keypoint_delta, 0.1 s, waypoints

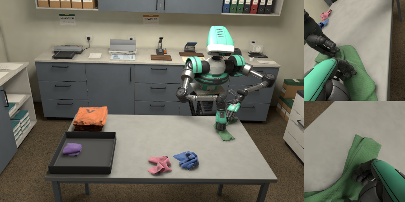R 545 982 1639, 7 88 47, 2 47 -88, 44, tips 15 18 124, 21 77 125, 4 77 125, -13 76 122, -28 79 110. L 642 989 1770, 3 100 3, 75 -4 66, 66, tips 15 -6 124, 21 -87 125, 4 -88 125, -13 -87 122, -27 -87 110. Base. Camera 1012, 1 44 90, 100 -3 0

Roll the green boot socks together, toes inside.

R500501502500508490500499499t500501500i500499500m500500501r500498500l500497500 L492499491510491508523505519t500493501i500503500m500503500r500506500l499503499 B500500500
